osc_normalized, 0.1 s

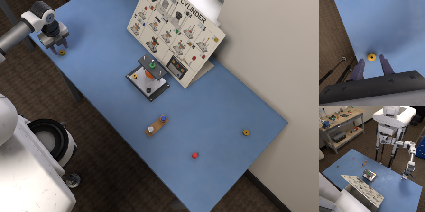R 511 448 39, 1 1 -100, 100 -1 1, 44. Base. Camera 304 -289 1021, 32 23 -92, 72 -69 8

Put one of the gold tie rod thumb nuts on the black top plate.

[0.001, -0.002, -0.044, 0.000, 0.000, 0.000, 0.29, 0.000, 0.000, 0.000]
